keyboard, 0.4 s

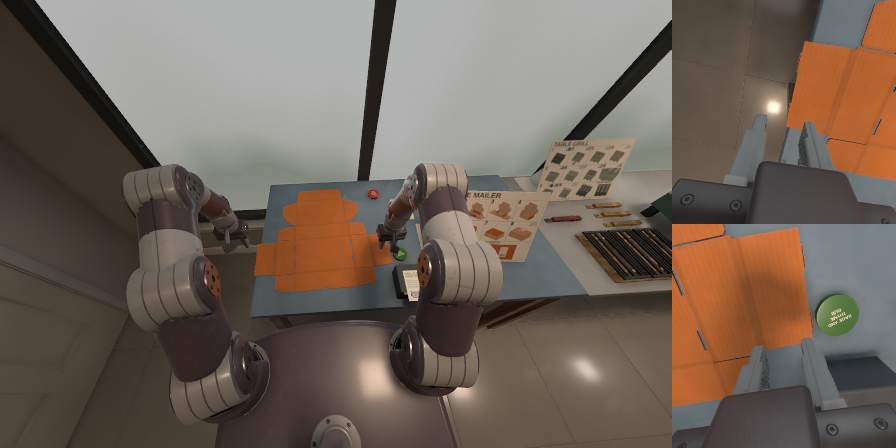R 199 751 468, 1 100 7, 100 -2 10, 34. L -353 707 443, -3 100 7, 99 2 10, 34. Base. Camera 856, 0 80 60, 100 0 0

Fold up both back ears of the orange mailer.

R> a19 f22 w85 i2 l1 x25 L> d34 f42 w76 i3 j1 x25
